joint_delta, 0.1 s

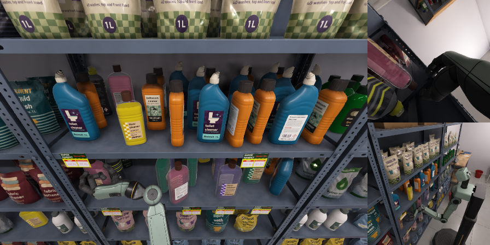R joints -18 7 114 88 -62 -161, 538 366 1014, 69 67 28, -70 72 0, 53, tips 20 20 149, 30 92 150, 8 92 150, -14 49 79. Torso joints 509. Base. Head 0 31. Camera 120 0 1512, 85 0 -52, 0 -100 0

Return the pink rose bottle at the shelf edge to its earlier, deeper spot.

R496507489498503497501t500500500i500500500m500500500r500500499
